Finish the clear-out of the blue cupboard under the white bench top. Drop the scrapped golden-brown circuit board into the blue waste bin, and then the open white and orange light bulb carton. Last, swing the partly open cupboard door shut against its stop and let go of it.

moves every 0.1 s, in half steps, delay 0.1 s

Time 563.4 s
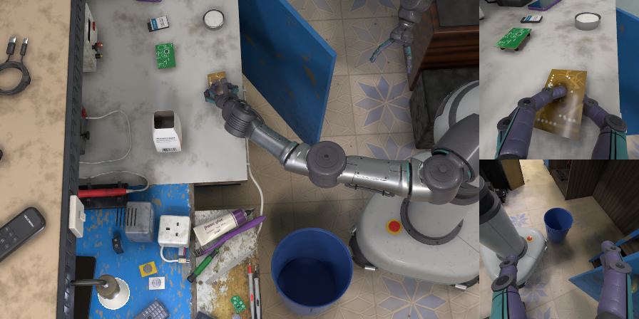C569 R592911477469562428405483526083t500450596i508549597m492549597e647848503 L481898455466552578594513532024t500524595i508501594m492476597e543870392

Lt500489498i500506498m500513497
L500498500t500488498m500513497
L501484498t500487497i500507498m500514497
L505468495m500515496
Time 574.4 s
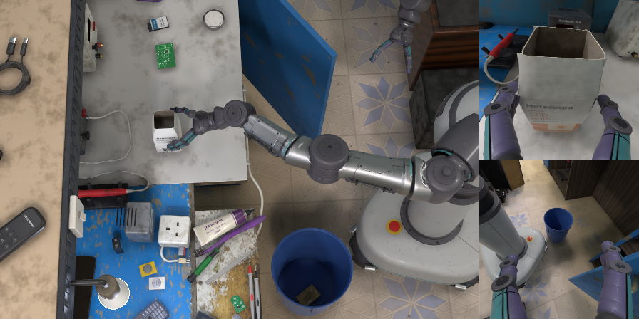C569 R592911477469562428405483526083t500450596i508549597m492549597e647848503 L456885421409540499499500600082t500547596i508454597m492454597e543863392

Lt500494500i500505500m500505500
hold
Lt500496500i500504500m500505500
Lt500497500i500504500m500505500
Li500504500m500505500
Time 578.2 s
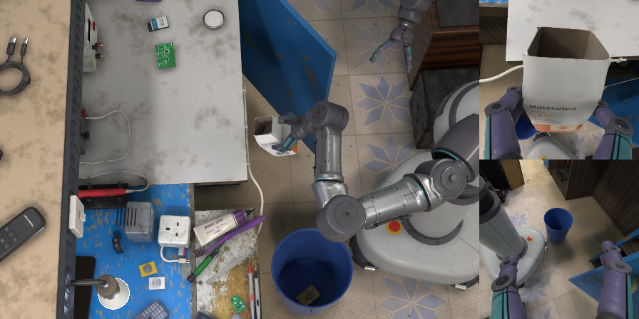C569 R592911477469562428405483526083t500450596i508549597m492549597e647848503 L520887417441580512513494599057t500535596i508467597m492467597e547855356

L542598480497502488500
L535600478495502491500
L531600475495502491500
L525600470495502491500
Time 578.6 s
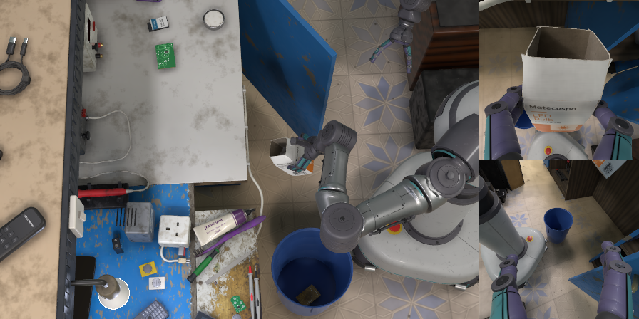C569 R592911477469562428405483526083t500450596i508549597m492549597e647848503 L529909412448585510514496599057t500535596i508467597m492467597e548861353

L522600465496502493500
L519600464495500495500
L517598462495500495500
L516598458494500493500e502534506
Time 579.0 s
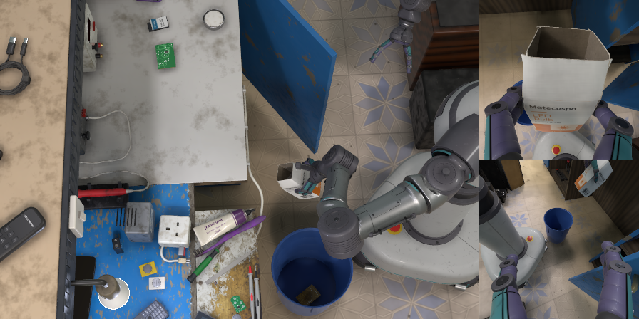C569 R592911477469562428405483526083t500450596i508549597m492549597e647848503 L534932405453588507514499599057t500535596i508467597m492467597e548867352

L515598455492500494500
L515596455493500496500
L516594452495500497500
L517594450493500496500
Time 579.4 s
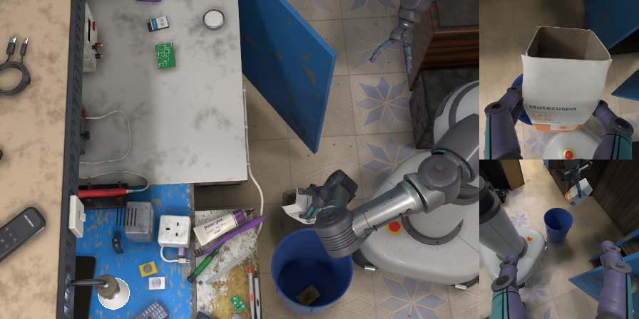C569 R592911477469562428405483526083t500450596i508549597m492549597e647848503 L537954395456590503514504599057t500535596i508467597m492467597e548875355

L517594450493500496500
L517592450493500496500
L517590450493500496500
L518584452495498497500
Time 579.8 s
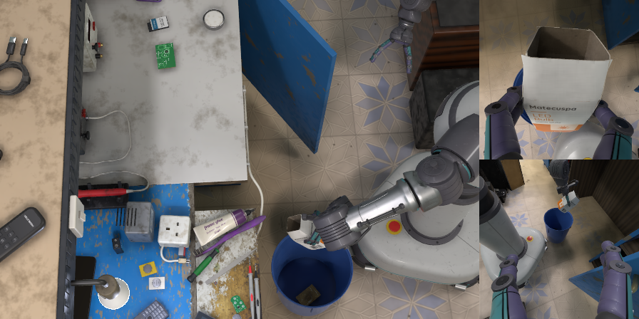C569 R592911477469562428405483526083t500450596i508549597m492549597e647848503 L541975383459591498515509599057t500535596i508467597m492467597e549885360

L514566461496498499500
L511544472496500499500t500489500i500510500m500511500
L507522486498500499500t500496500i500503500m500504500
Lt500501500i500499500m500499500
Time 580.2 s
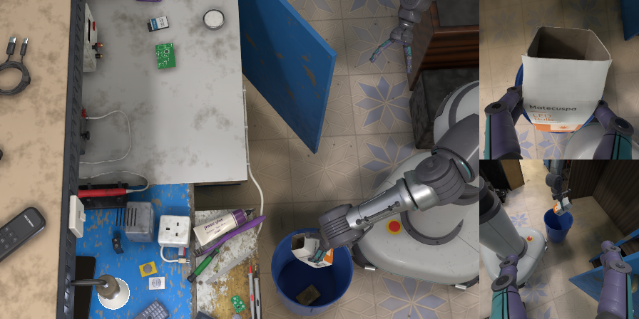C569 R592911477469562428405483526083t500450596i508549597m492549597e647848503 L544988376461592495514512598057t500535596i508467597m492467597e552895364

L500500500
Li500499500m500499500
Lt500501500i500499500m500499500
Lt500503500i500497500m500497500
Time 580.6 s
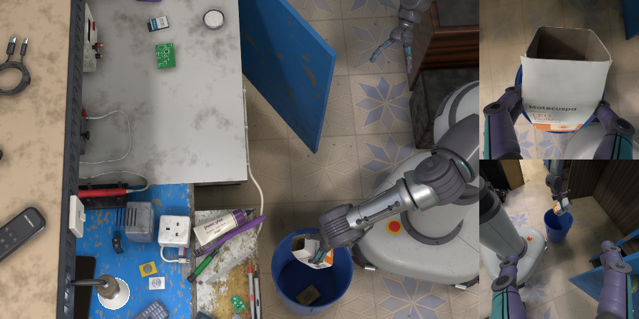C569 R592911477469562428405483526083t500450596i508549597m492549597e647848503 L544989375461592495514512598061t500537596i508465597m492465597e553896365

Lt500507500i500494500m500494500
Lt500508500i500491500m500491500
Lt500508500i500490500m500490500
hold
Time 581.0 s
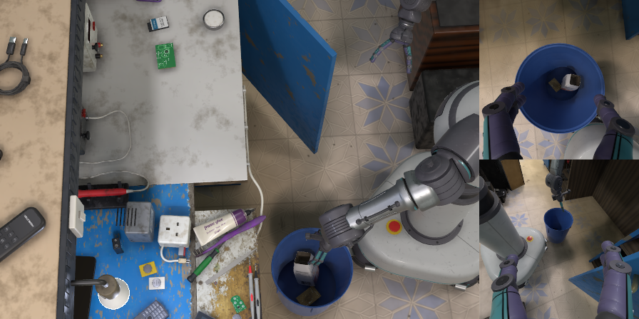C569 R592911477469562428405483526083t500450596i508549597m492549597e647848503 L544989375461592495514512598075t500544596i508458597m492458597e553896365

Li500497500
hold
hold
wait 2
R517500508 L503492518502504499500t500495500i500504500m500504500
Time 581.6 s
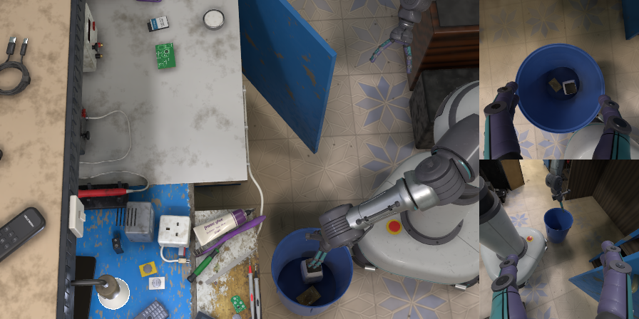C569 R592911477469562428405483526083t500450596i508549597m492549597e647848503 L544989375461592495514512598083t500548596i508452597m492453597e553896365

R533500516 L509482539504508499500t500494500i500505500m500505500e496492501
R546500525 L515470562506510500500i500505500m500505500
R555500529 L518462580510514499500t500496500i500504500m500504500
R558500530 L521458592510516499500t500497500i500505500m500505500
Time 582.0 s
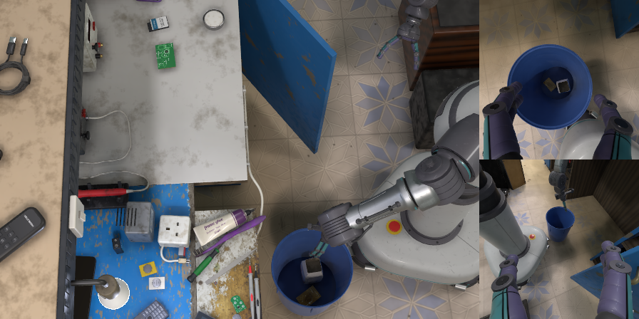C569 R598911480469562428405483526083t500450596i508549597m492549597e652847505 L546985384461592499519509598074t500543596i508457597m492457597e552894366

R556498530 L523458593510516499500
R549500526 L523458593512516499500t500498500i500504500m500505500
R538500519 L522456596512516499500t500497500i500505500m500505500
R522498511 L521454594510516499500m500505500
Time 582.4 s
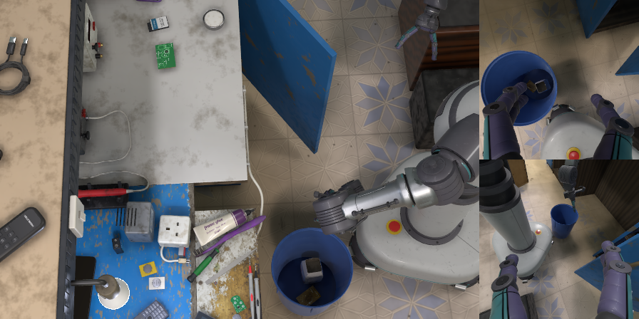C569 R611911487469562428405483526083t500450596i508549597m492549597e664847506 L551974407462592513532499595065t500539596i508463597m492463597e548891375

L523454593508516500500t500497500i500505500m500505500
R500500500 L523454591509516502500t500497500i500505500m500505500
L523452591509514502500t500497500i500505500m500505500e499492548
L525450591508514500500t500497500i500505500m500505500
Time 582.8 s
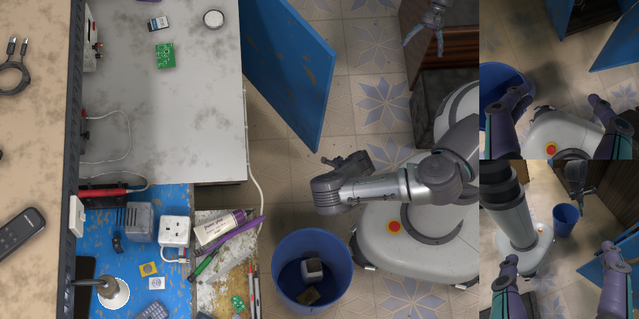C569 R613911488469562428405483526083t500450596i508549597m492549597e664847506 L555965426464590523542494590057t500536596i508468597m492468597e547889383

L528450590506514500500t500496500i500505500m500505500
L530450589507512502500t500496500i500505500m500505500
L530450589505512505500t500496500i500505500m500505500
L532448589505512505500t500496500i500505500m500505500
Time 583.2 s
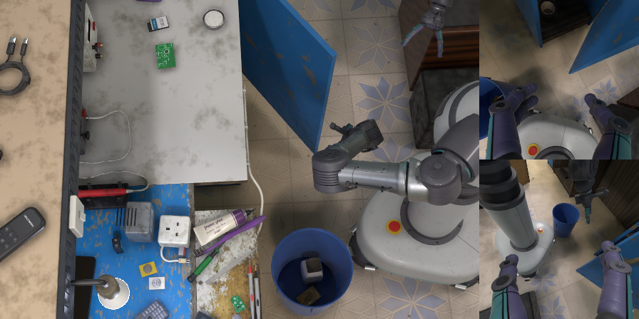C569 R613911488469562428405483526083t500450596i508549597m492549597e664847506 L561954446466589531551490585048t500532596i508473597m492474597e547885396

L532446587505510505500t500496500i500505500m500505500
L529446585503510505500t500496500i500505500m500505500
L528446588504510507500t500495500i500505500m500505500e533480561
L522444587503508510500t500495500i500505500m500505500e536480557
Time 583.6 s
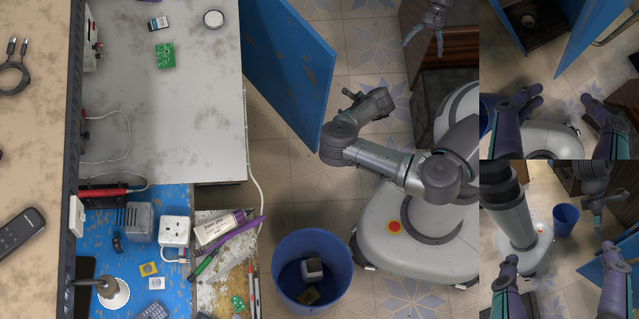C569 R613911488469562428405483526083t500450596i508549597m492549597e664847506 L568943466465586537559489580038t500528596i508479597m492479597e552880411

L513442588501508510500t500495500i500505500m500505500
L503442588501506512500t500495500i500505500m500505500
L488442586503504512500t500495500i500505500m500505500
L467448577501504512500t500495500i500505500m500505500
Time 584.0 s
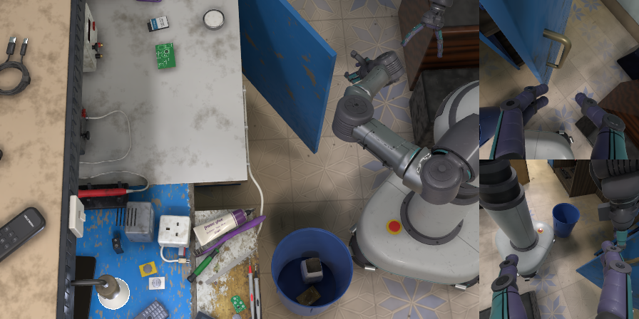C569 R613911488469562428405483526083t500450596i508549597m492549597e664847506 L571930485461583540564494576026t500522596i508484597m492485597e561875423

L451456565502504514500t500495500i500505500m500505500
L450468547501502512500t500495500i500505500m500505500
L457482526500502508500t500495500i500506500m500506500
L476492511t500495500i500506500m500506500
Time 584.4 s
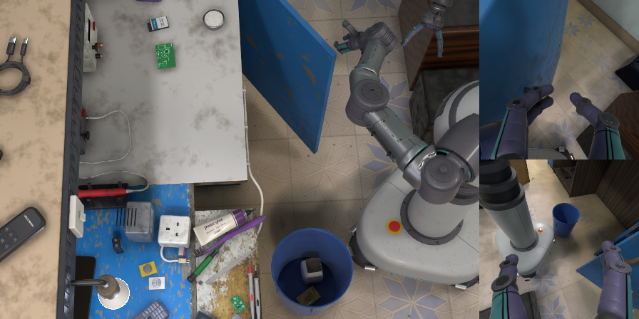C569 R613911488469562428405483526083t500450596i508549597m492549597e664847506 L561920500454579541566499575015t500516596i508490597m492490597e568871430

Lt500495500i500506500m500506500
Lt500495500i500506500m500505500
Lt500495500
L498500499500498500500t500495500
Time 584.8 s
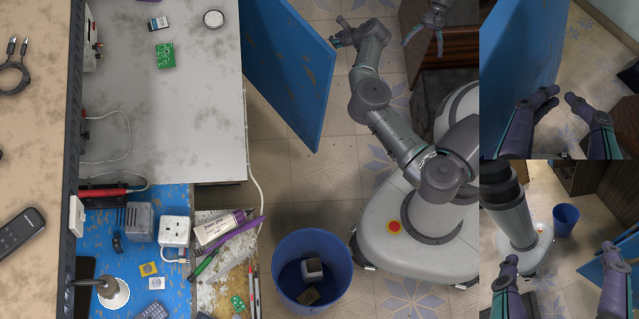C569 R613911488469562428405483526083t500450596i508549597m492549597e664847506 L558919501453578542567500574003t500510596i508496597m492497597e569871430

L492500494500492500500t500495500
L487500489500486500500t500495500
L479498485500482500500t500497498i500503498m500503498
L470498479500478500500t500493496i500506497m500506497
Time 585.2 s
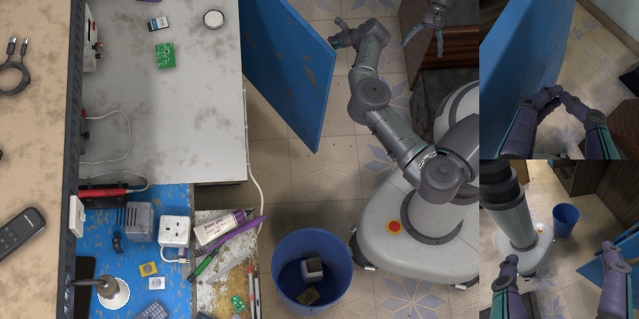C569 R613911488469562428405483526083t500450596i508549597m492549597e664847506 L557920500451578539563500578000t500505596i508498597m492498597e569871430

L459500472500474500500t500490494i500509495m500509495
L451500466500472500500t500496498i500503498m500504498
L444500463500472500500t500498499i500502499m500502499
L442498462500474500500
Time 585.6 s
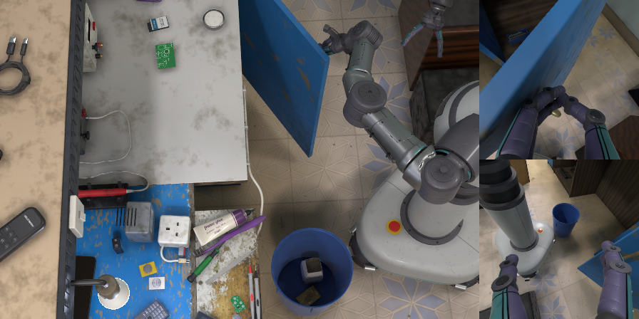C569 R613911488469562428405483526083t500450596i508549597m492549597e664847506 L548920494445578529547500588000t500503595i508501596m492500596e566871428

L439498465501480504500
L437500467502488506500t500497499i500502499
L436500470505494509500
L436500472505500511500
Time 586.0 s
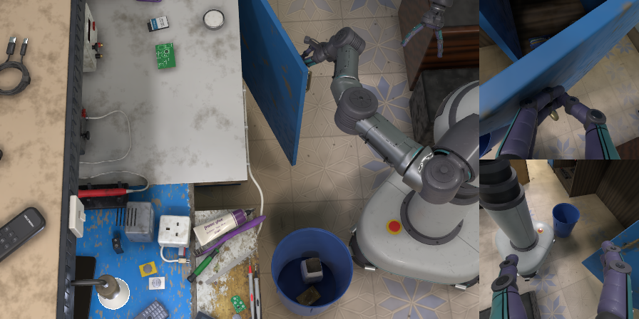C569 R613911488469562428405483526083t500450596i508549597m492549597e664847506 L533920485438576521532500595000t500504595i508500596m492500596e559870422

L441500474503502510500
L445500480503500510500
L448500485503500510500
L453500486502502508500
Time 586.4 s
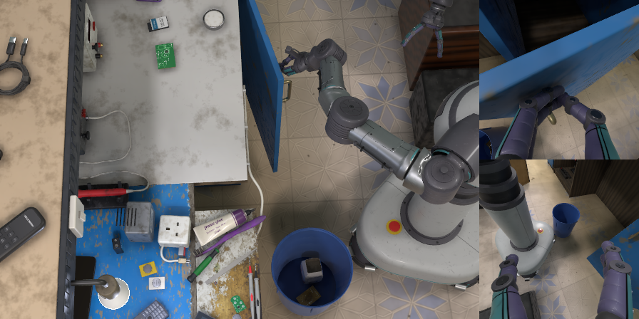C569 R613911488469562428405483526083t500450596i508549597m492549597e664847506 L521919480433571523532500595000t500504595i508500596m492500596e555871418

L453498488504502507500
L451500488504500507500
L458500491502500508500
L467500494502500506500
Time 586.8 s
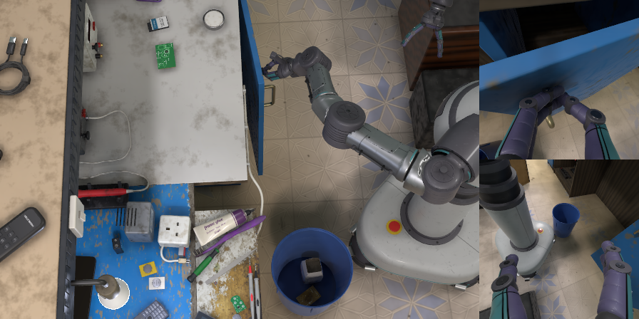C569 R613911488469562428405483526083t500450596i508549597m492549597e664847506 L510920477429566525533500594000t500504595i508500596m492500596e554872416

L474500497501502504500
L478498496501502504500
L480498495501500504500
L481500497
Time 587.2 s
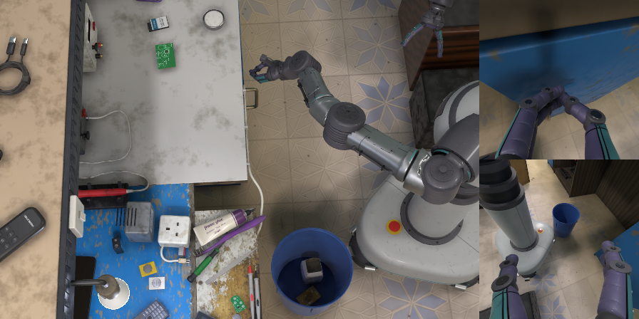C569 R613911488469562428405483526083t500450596i508549597m492549597e664847506 L504919476427563526534500594000t500504595i508500596m492500596e554873416

L479500499501500502500
L481500499501500504500
L489500499
hold
